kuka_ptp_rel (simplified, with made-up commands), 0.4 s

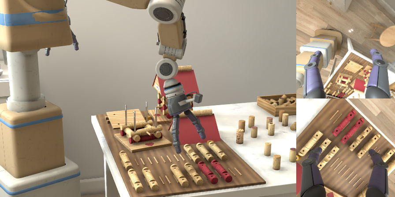R joints 72 45 -123 90 -55 -32 -59, 334 -459 93, 10 -36 -93, -96 -29 1, 125, tips 0 -71 146, 0 71 147. L joints 107 46 -123 128 -66 -3 -3, 299 301 270, 0 0 -100, 98 18 0, 126, tips 0 75 146, 0 -74 147. Torso joints 645. Base. Camera -611 -1517 658, 57 77 -29, 80 -60 -1

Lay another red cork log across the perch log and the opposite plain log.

R: PTP_REL {A1 0.46, A2 1.96, A3 -1.60, A4 0.98, A5 3.57, A6 -0.78, A7 -6.60}
R: GRIP(125.5)
L: PTP_REL {A1 0.08, A2 -0.01, A3 0.04, A4 -0.05, A5 -0.05, A6 0.14, A7 -0.02}
